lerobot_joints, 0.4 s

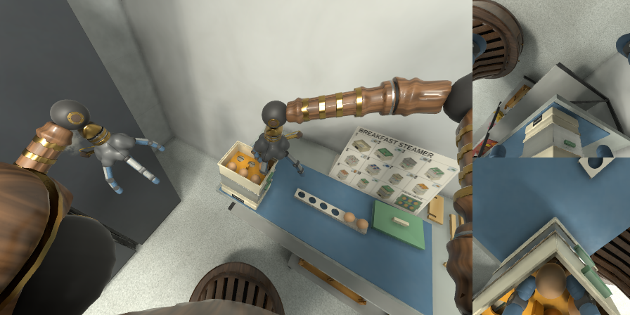R joints 23 99 -110 112 86 -72 -75, 588 -22 1051, 7 -8 -99, -96 27 -9, 161, tips 0 -142 158, 140 0 160, 1 39 179, -40 0 180. L joints -74 -61 97 130 84 -103 -93, 419 478 1095, 9 -26 -96, 44 88 -20, 195, tips 0 110 179, 110 0 179, 0 -110 179, -110 0 179. Torso joints 454. Base. Camera 109 20 1691, 59 13 -79, 22 -98 0
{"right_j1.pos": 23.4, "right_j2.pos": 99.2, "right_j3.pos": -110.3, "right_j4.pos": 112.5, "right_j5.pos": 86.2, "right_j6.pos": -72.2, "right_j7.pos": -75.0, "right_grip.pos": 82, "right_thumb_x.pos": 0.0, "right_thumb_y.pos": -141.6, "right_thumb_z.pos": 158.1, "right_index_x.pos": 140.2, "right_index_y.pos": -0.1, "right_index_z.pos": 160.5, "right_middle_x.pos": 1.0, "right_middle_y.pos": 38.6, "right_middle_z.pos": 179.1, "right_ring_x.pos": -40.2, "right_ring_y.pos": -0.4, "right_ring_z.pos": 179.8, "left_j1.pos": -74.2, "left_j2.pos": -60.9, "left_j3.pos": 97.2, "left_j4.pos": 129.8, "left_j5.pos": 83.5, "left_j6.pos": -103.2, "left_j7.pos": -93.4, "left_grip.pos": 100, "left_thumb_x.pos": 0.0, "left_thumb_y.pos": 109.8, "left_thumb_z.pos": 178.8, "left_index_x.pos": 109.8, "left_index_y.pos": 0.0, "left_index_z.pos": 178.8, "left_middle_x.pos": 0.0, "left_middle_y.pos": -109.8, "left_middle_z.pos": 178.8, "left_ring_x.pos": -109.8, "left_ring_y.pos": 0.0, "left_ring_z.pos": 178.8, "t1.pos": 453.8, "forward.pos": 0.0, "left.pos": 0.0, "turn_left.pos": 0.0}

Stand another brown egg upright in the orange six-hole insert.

{"right_j1.pos": 23.2, "right_j2.pos": 98.1, "right_j3.pos": -111.2, "right_j4.pos": 112.1, "right_j5.pos": 84.7, "right_j6.pos": -71.7, "right_j7.pos": -74.7, "right_grip.pos": 74, "right_thumb_x.pos": 0.0, "right_thumb_y.pos": -142.0, "right_thumb_z.pos": 158.2, "right_index_x.pos": 140.2, "right_index_y.pos": -0.1, "right_index_z.pos": 160.5, "right_middle_x.pos": -2.5, "right_middle_y.pos": 33.5, "right_middle_z.pos": 177.5, "right_ring_x.pos": -33.3, "right_ring_y.pos": 4.1, "right_ring_z.pos": 177.7, "left_j1.pos": -74.2, "left_j2.pos": -60.8, "left_j3.pos": 97.2, "left_j4.pos": 129.8, "left_j5.pos": 83.5, "left_j6.pos": -103.2, "left_j7.pos": -93.4, "left_grip.pos": 100, "left_thumb_x.pos": 0.0, "left_thumb_y.pos": 109.8, "left_thumb_z.pos": 178.8, "left_index_x.pos": 109.8, "left_index_y.pos": 0.0, "left_index_z.pos": 178.8, "left_middle_x.pos": 0.0, "left_middle_y.pos": -109.8, "left_middle_z.pos": 178.8, "left_ring_x.pos": -109.8, "left_ring_y.pos": 0.0, "left_ring_z.pos": 178.8, "t1.pos": 453.8, "forward.pos": -0.1, "left.pos": 0.1, "turn_left.pos": 0.0}
